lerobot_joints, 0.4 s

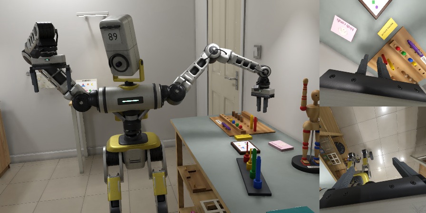R joints 8 139 27 102 -33 105 -151, 282 -289 398, 0 0 -100, 0 -100 0, 110. L joints 28 138 -90 75 -30 66 41, 8 701 158, 0 0 -100, -89 -46 0, 26. Torso joints 333. Base. Camera 1336 -9 559, -96 11 -24, 13 99 -5
{"right_j1.pos": 7.8, "right_j2.pos": 138.6, "right_j3.pos": 26.8, "right_j4.pos": 101.9, "right_j5.pos": -32.7, "right_j6.pos": 104.7, "right_j7.pos": -151.0, "right_grip.pos": 100, "left_j1.pos": 27.6, "left_j2.pos": 137.6, "left_j3.pos": -90.1, "left_j4.pos": 75.2, "left_j5.pos": -30.2, "left_j6.pos": 65.8, "left_j7.pos": 40.8, "left_grip.pos": 23, "t1.pos": 333.2, "forward.pos": 0.0, "left.pos": 0.0, "turn_left.pos": 0.0}

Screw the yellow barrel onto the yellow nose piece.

{"right_j1.pos": 7.8, "right_j2.pos": 138.7, "right_j3.pos": 26.9, "right_j4.pos": 101.8, "right_j5.pos": -32.7, "right_j6.pos": 104.7, "right_j7.pos": -151.0, "right_grip.pos": 100, "left_j1.pos": 29.9, "left_j2.pos": 137.0, "left_j3.pos": -104.8, "left_j4.pos": 70.3, "left_j5.pos": -22.1, "left_j6.pos": 63.9, "left_j7.pos": 57.9, "left_grip.pos": 23, "t1.pos": 333.1, "forward.pos": -0.1, "left.pos": 0.0, "turn_left.pos": 0.0}
